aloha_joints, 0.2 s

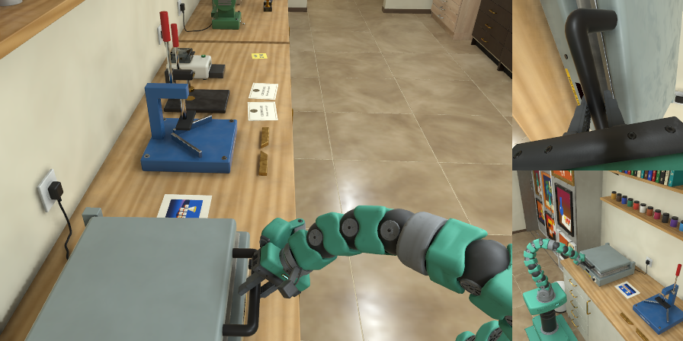R joints -59 -8 -11 31 55 18 32, 120 395 134, 1 66 -75, 0 75 66, 22. Torso joints 109. Camera -496 352 863, 82 4 -57, 5 -100 0
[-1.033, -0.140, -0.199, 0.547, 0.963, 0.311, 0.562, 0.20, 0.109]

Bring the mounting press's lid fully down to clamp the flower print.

[-1.026, -0.140, -0.202, 0.545, 0.962, 0.314, 0.567, 0.11, 0.109]
